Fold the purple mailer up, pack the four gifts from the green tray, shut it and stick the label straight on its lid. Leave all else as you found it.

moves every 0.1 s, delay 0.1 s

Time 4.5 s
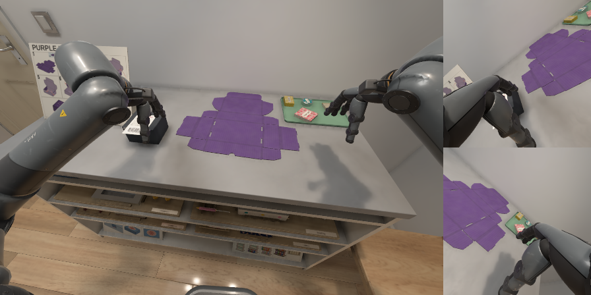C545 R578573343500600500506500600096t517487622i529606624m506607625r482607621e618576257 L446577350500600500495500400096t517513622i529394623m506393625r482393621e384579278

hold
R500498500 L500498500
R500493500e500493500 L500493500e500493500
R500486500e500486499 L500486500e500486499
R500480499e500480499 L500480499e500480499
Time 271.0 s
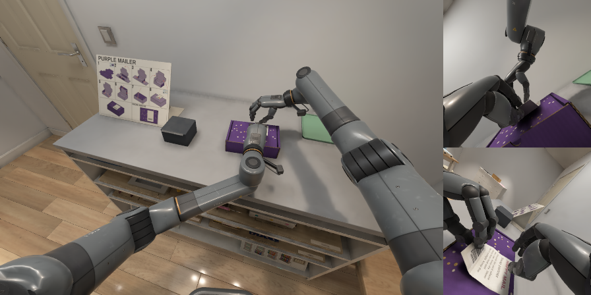C545 R535611400467594510411466529022t517528624i525566624m506566625r486566621e574569304 L532612380516563576489578438000t517461623i524447623m506447625r487452621e442610288

hold
hold
hold
hold
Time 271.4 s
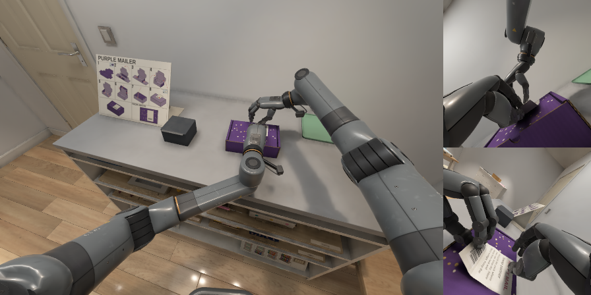C545 R534611400467594510411465529022t517528624i525566624m506566625r486566621e574568304 L532612380516563576489578438000t517461623i524448623m506447625r487451621e442610288

R499499500
hold
Lt500496499i500502500m500502499r500502499
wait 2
R500502501
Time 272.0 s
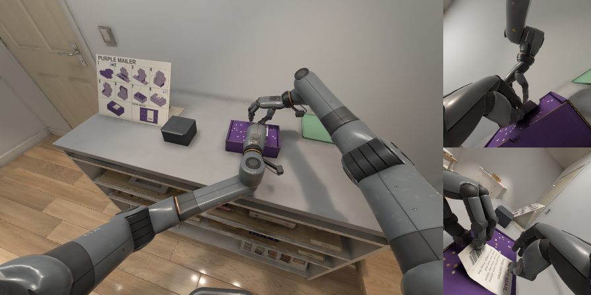C545 R534611400467594510411465529022t517528624i525566624m506566625r486566621e574569304 L532612380516563576489578438000t517461623i524447624m506447625r487451621e442610288

R500505501
R499506500
R500507500
R500507500
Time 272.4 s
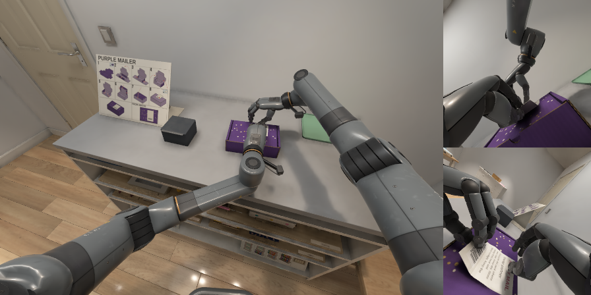C545 R534613400467594510411465529022t517528624i525566624m506566625r486566621e573569304 L532612380516563576489578438000t517461623i524448624m506447625r487451621e442610288

R500507500
R500509500
R499511500
R498512500t500496501
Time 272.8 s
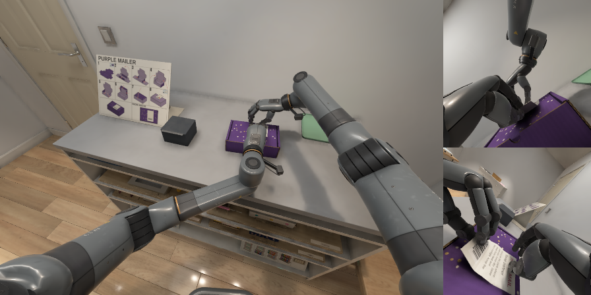C545 R534614400467594511411465529019t517530623i525566624m506566625r486566621e572569305 L532612380516563576489578438000t517461623i524448624m506447625r487452620e442610289

R498513501 L500501501
R498514501t499494502
Rt499493502
Rt499492502
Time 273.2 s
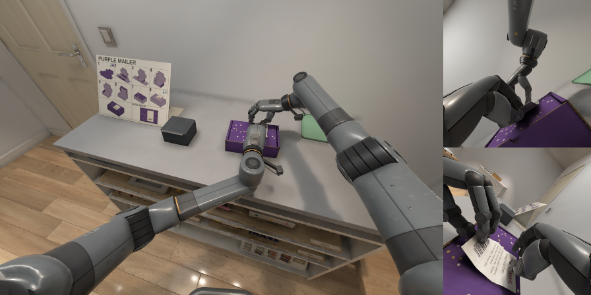C545 R534615401467594511411466529017t518532622i525566624m506566625r486566621e571568306 L532612380516563576489578438000t517462623i524448624m506447625r487453620e442610289

Rt499490502
hold
Rt498489503 L500500502t500497499m500501499
R498516500t498489503 L500499502t499500500i500501500m500501500
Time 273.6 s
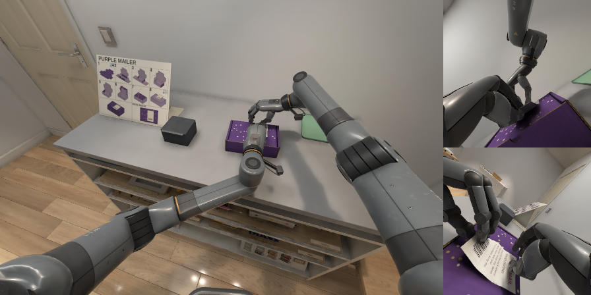C545 R534614401468594511410466529018t518531623i525566624m506566625r486566621e571568306 L532612380516563576489578438000t517462623i524448624m506447625r487453620e442610289

Rt498488502 L500499502t500501500i500499500m500499500r500499500
Rt498488502 Lt500502500i500498500m500498500r500498500
Rt498487502 Lt500502500i500497500m500497500r500497500
Rt498486502 Lt500503500i500496500m500497500r500496500
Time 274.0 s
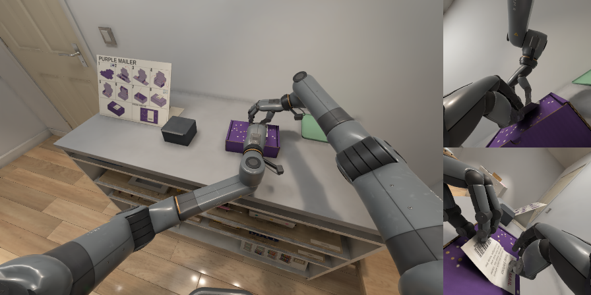C545 R534614401468594511410466528019t517531623i525566624m506566625r486566621e571568306 L532612380516563576489578438000t516463623i524447624m506446625r487452620e442610289

L499501501t500504500i500495500m500495500r500495500
Rt498485502 L499500499t500508500i501492501m500492500r499491500
Rt498485502 L498500496t500509500
L498500493t500508499r499491501
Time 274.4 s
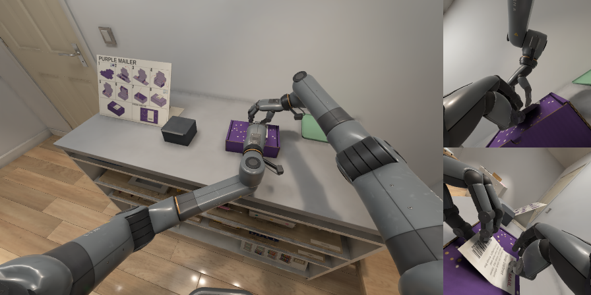C545 R534614401468594511410466528019t518530623i525566624m506566625r486566621e571568306 L532612380516563576489578438011t517468624i525441624m506440625r487446620e442610289

Rt496484502 L498499490i500498500m500499500r499493501
R499517500500500500500 L498499490t500504500
R501517500t495483502 L499500490
R502517500t494483502 L500501489
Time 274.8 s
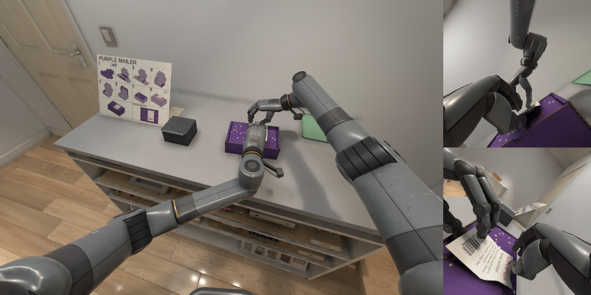C545 R534614401468594511410466528019t519530623i525566624m506566625r486566621e571568306 L531611377516563576489578438021t517474623i525436625m506436625r486436621e441611287

Rt493482502 L500500489t499500500
Rt494481502 Lt500496500
Rt495480502 Lt500495500
R503518502
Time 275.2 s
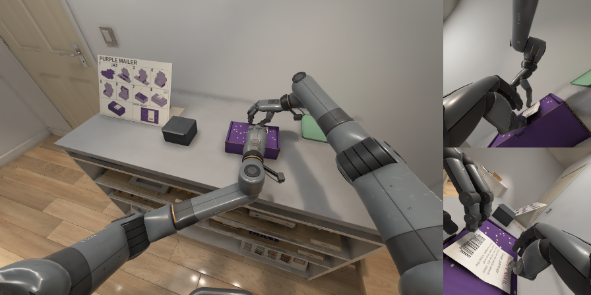C545 R534614401468594511410466528019t517530623i525566624m506566625r486566621e572569306 L531611372516562576489578438022t517474623i525436625m506436625r486436621e440612286

Rt495479502
hold
Rt495478502
Rt495477502
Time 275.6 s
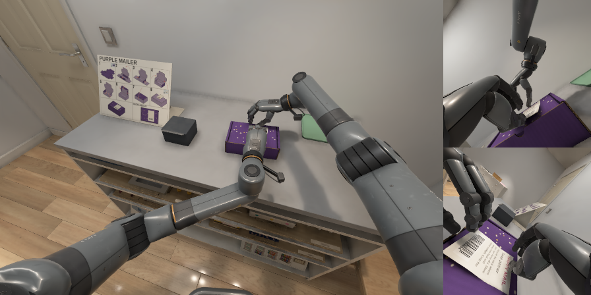C545 R534614401468594511410466528019t517530623i525566624m506566625r486566621e572569306 L531611373516563576489578438018t517471623i525436625m506436625r486436621e440612286

R502518502 L501503505
Rt494476502 L501504507
L500505507
hold
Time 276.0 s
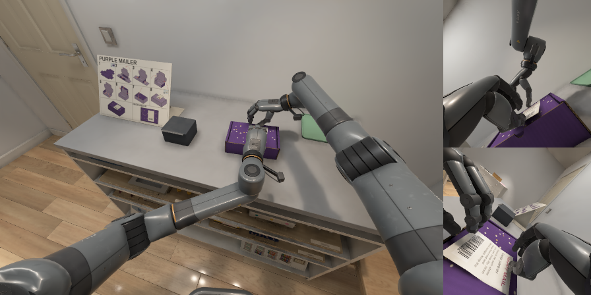C545 R534614401467594511410466528020t517530623i525566624m506566625r486566621e571569306 L531611373516563576489578438018t517471623i525436625m506436625r486436621e440612286

R503519501t494477501
hold
hold
hold
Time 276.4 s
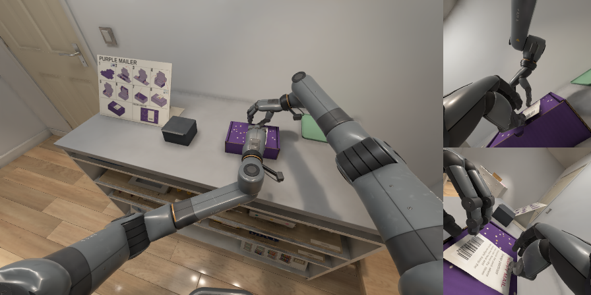C545 R533614401468594511410466528020t517529623i525566624m506566625r486566621e572569306 L531612374516563576489578438018t517471623i525436625m506436625r486436621e440612286

R503512502 L500490503t500504500i500496500m500496500r500496500
R504506501 L500478502497500500500e500495505
R510501498t495478501 L502482504492500501500e501490512
R518498491t496481501 L504492506486501503500e504487516
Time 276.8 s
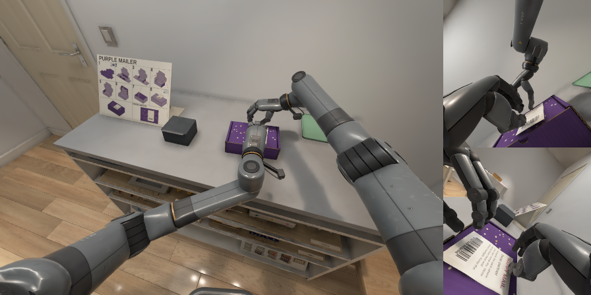C545 R533614400468594511410466528024t516525624i525566624m506566625r486566621e573569305 L531607373516564575489577437024t517473623i525433625m506433625r486433621e440612286

R525497484t499487501 L505498506483501504500e506485517
R529496479t501495500 L505499506482501504500e505481520
R529495477499500501500t502504500 L503500507481501504500e508481519
R526494478t503515499 L501501507481501503500e507480518
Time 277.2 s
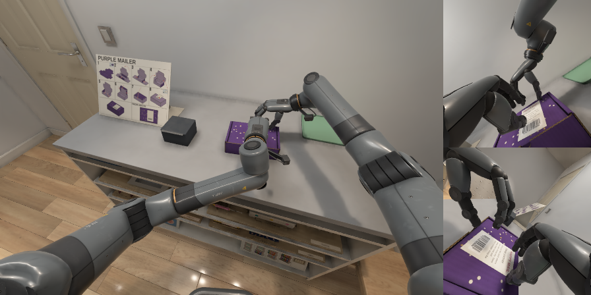C545 R542612394468594511410466529041t513508625i525566624m506566625r486566621e585573297 L532605374514580559485560421026t517474623i525432625m506432625r486432621e441605293

R521497482t503516499 L502501506481501503500e507477519
R516503487t503513499 L502501508481501504500e510477518
R509509494 L503502508481501503500e510475518
R503512498 L503502508481501503500e510473517
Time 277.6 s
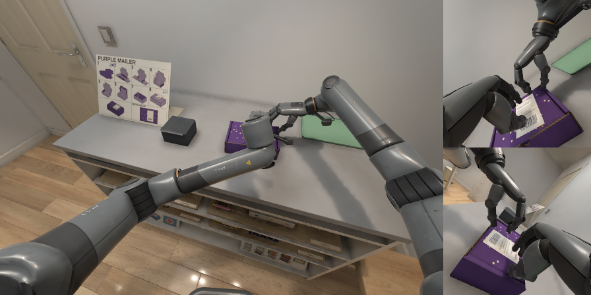C545 R552611386468594510410466529025t516525624i525566624m506566625r486566621e595576290 L533606377510594534482535408026t517474623i525432625m506432625r486432621e445596301

R500508500 L502502508481501503500e510470517
L503502507481501504500e511466517
L503502508482501504500e513466514
L503502511484501503500e519472509
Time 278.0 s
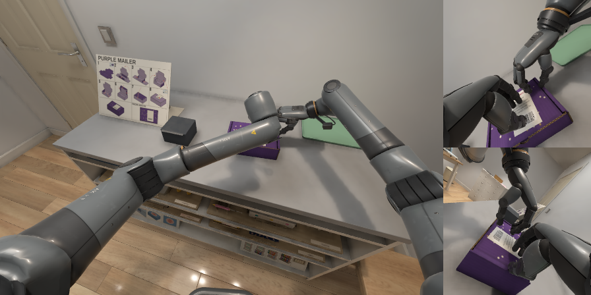C545 R553613386468594510411466529022t517528624i525566624m506566625r486566621e595577290 L534607379505600506480507402026t517474623i525432625m506432625r486432621e449583308

L504505518488501502500
L506507526493500501500
L507509530497500500500
L507511529
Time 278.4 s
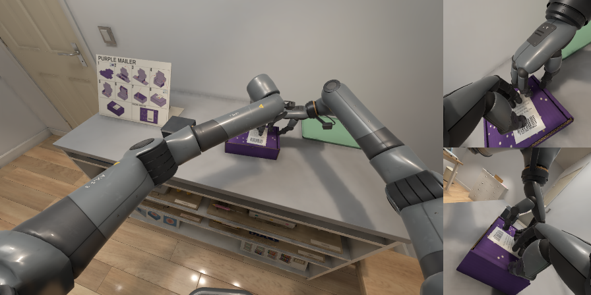C545 R553614386468594510410466529022t517528624i525566624m506566625r486566621e594577290 L536609386502599487479488403026t517474623i525432625m506432625r486432621e460572311

L504513519
Rt500499500 L501514509
L499510503
hold
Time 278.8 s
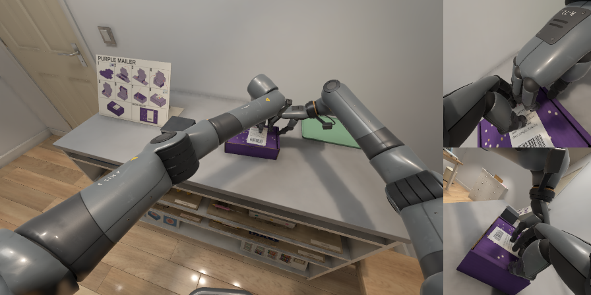C545 R552614386468594510410466529021t517528624i525566624m506566625r486566621e594577290 L537614394503599486478487403025t517474623i525432625m506432624r486432621e471567308

Rt500499500 L499504500
Li500499500
R499502501
R497504501500501500500 Li500498500m500498500
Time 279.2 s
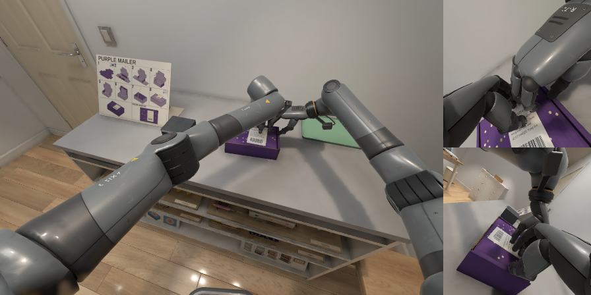C545 R552614386468594510410466529022t517527623i525566624m506566625r486566621e594577290 L538614394503599487478488403025t517474623i525433624m506433624r486432621e471567308

R495506501501501500500 Lm500498500
R496508500 Lm500498501
R497509501 Li500499501
Rt501501500
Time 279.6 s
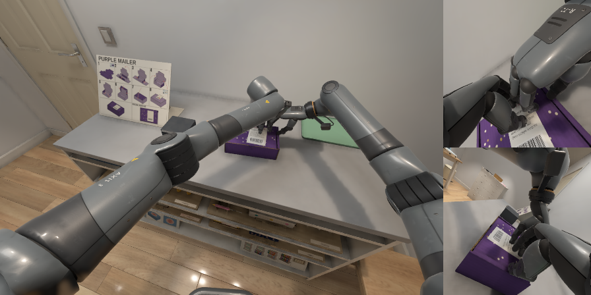C545 R552614386468594511411466529023t516526623i525566624m506566625r486566621e595578290 L537614395503599487479488403026t517474623i525432624m506432624r486432621e471567309

R497509501
Rt501501500
hold
Rt502501501
Li500499500
hold
R497510501 L500505501
Rt503501500 L500506501
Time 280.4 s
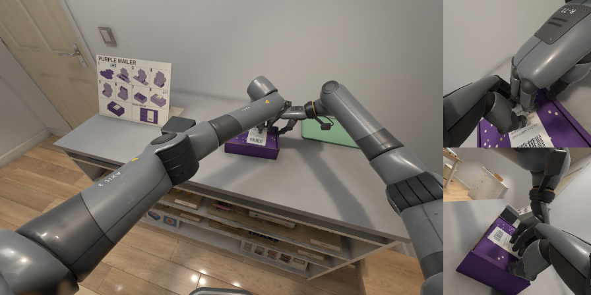C545 R552614386469594511410467529022t516527624i525566624m506566625r486566621e595577290 L537614395503599487479488403026t517475623i525432625m506432624r486432621e471567309

hold
L500507501
Lm500498501
hold
L499507501
hold
R496510502t503501501 L498507497
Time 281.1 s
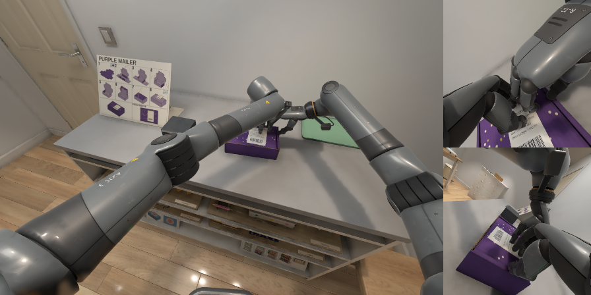C545 R552614386469594512410467529022t516527623i525566624m506566625r486566621e595577290 L538614395503599488479489403026t517475623i525432625m506432624r486432621e471567309

L498507493
L497507490
Rt503501500 L496507489
L496507490m500499501
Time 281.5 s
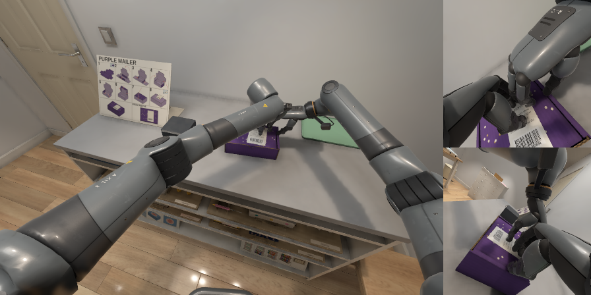C545 R552614387469594512410467529022t517527624i525566624m506566625r486566621e594577290 L537614391503599488478489403027t517475623i526431625m506431625r486432621e467570310

L497507490m500500501
L497507490
L497507490i500501499
L496507490
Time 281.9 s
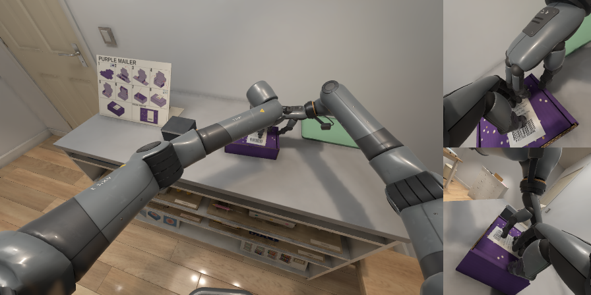C545 R552614387469594512410467529022t517528624i525566624m506566625r486566621e594577290 L536614387503599488479489403027t517475623i526431625m506431625r486432621e461574310

Rt502501500 L497506489i500501500
Rm500501500 L497506489
L497506490
L497506490
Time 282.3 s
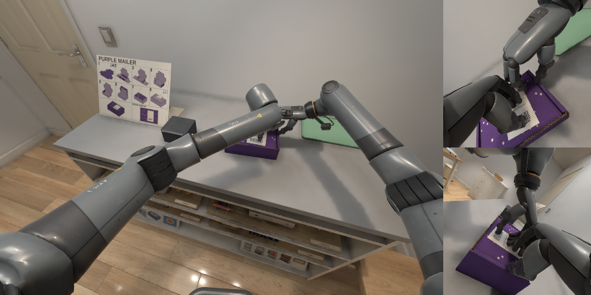C545 R552614387469594512410467529022t517528624i525566624m506566625r486566621e594577290 L535615382502599488479489403026t517475623i525432625m506432624r486432621e457578310

L497506490
L497506490
Rt502501500 L496506490m500500501
L496507490
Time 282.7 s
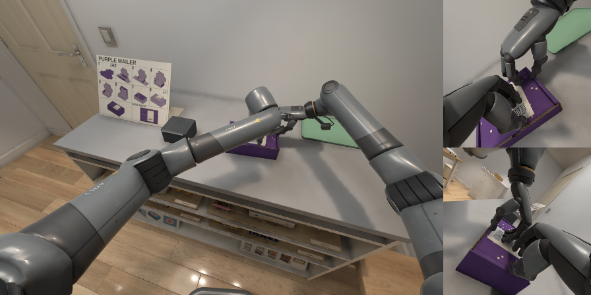C545 R552614387469594511410467529022t517527624i525566624m506566625r486566621e594577290 L534615378502599488478489403026t517475623i525432625m506432625r486432621e454581310

L496506490
L497506490
L497506491
Rt501501500 L498507494
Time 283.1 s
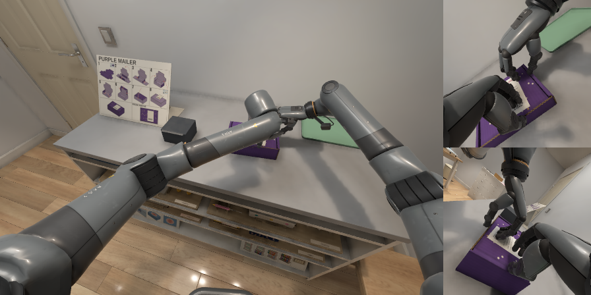C545 R552614387469594511410467529022t517527623i525566624m506566625r486566621e594577290 L533615373502599488478489403026t517475623i525432625m506432625r486432621e451583309

hold
hold
hold
R496505501 L499501501i500501500
R497498501 L499494501m500499501e497492504
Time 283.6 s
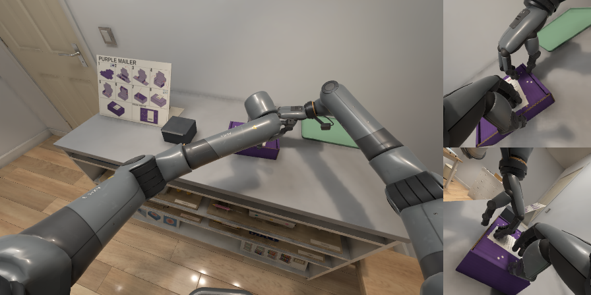C545 R552614386469594511410467529022t517527623i525566624m506566625r486566621e594577290 L533615372502599488478489403026t517475623i525432625m506432625r486432621e450584309

R497485501t502501501 L499481501
R500470500t500497501i500503501m500504500r500504500 L497469500t500503500i500497500m500497500r500497500
R507463494t499491500i501509500m500509500r499509500 L494464497t500507500i501492500m500493499r499493500
R514463488500500501500i501508500 L487465496
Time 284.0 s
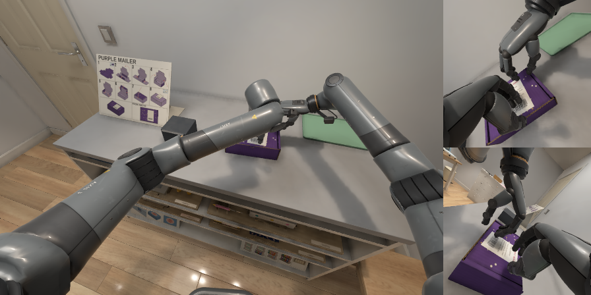C546 R552606385468594511411466529025t518526624i525568625m506568625r486568621e596575289 L532606371502599487479488403029t517476623i526431625m506430625r485430621e450580309

R523466482 L474466494
R531467477 L462467492i500499500m500499500
R534466473t500499500e526486476 L457466491e467496501
R531468474t500499500 L459468490e470495500
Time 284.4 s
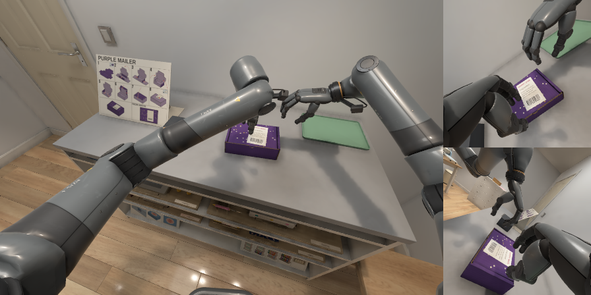C546 R562591377468594511411466530039t517519624i526575625m506575625r485575621e604571283 L520591369503599487478488403040t517481623i526425625m506425625r485425621e442577311

R519480483 L474480493e482496500
L491494498
L498501502
hold
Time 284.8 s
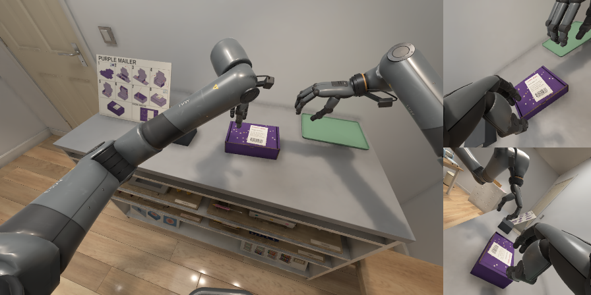C545 R569584372468594511411466529039t517519624i526575625m506575625r485575621e610567278 L511584367502599487478488403040t517481623i526425625m506425625r485425621e434576311

hold
R499499499
L500499498
L500498498
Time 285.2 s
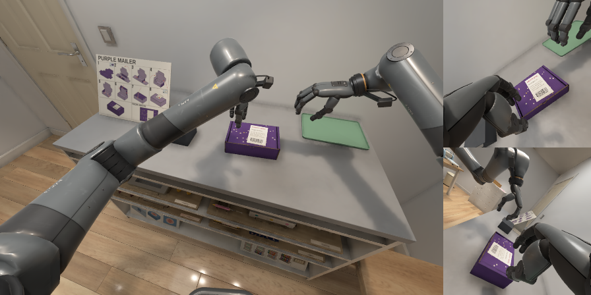C545 R569584372467594510411466529039t517519624i526575625m506575625r485575621e610567278 L511584367502599487478488403040t517481623i526425625m506425625r485425621e433576311

R499500500 L500498497
L499498497
L499499497
hold
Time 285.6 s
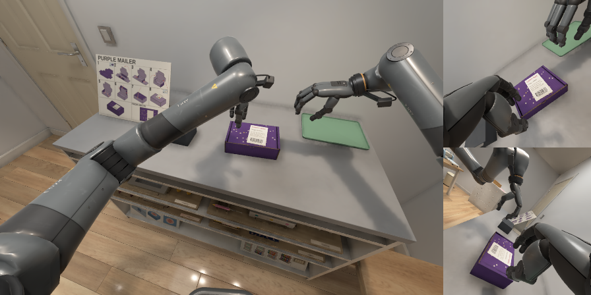C546 R569584372467594510411466529039t517519624i526575625m506575625r485575621e610567277 L511583366502599487478488403040t517481623i526425625m506425625r485425621e433576311

hold
hold
hold
hold
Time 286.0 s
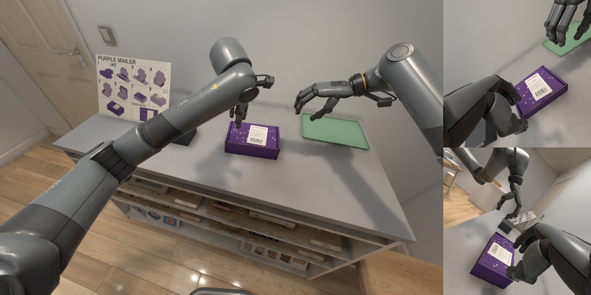C546 R569584372467594510411466529039t517519624i526575625m506575625r485575621e610567277 L511583365502599487478488403040t517481623i526425625m506425625r485425621e433576311

hold
hold
hold
hold
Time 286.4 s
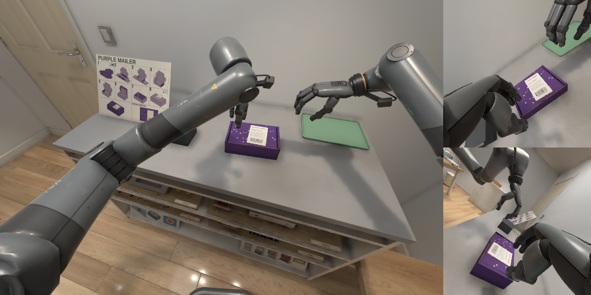C545 R569584372467594510411466529039t517519624i526575625m506575625r485575621e610567277 L511583365502599487478488403040t517481623i526425625m506425625r485425621e433576311

hold
hold
hold
hold
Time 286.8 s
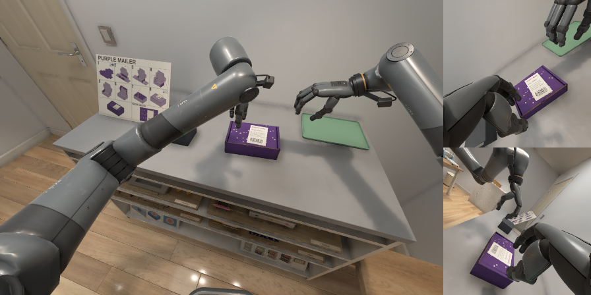C545 R569584372467594510411466529039t517519624i526575625m506575625r485575621e610567277 L511583365502599487478488403040t517481623i526425625m506425625r485425621e433576311

done
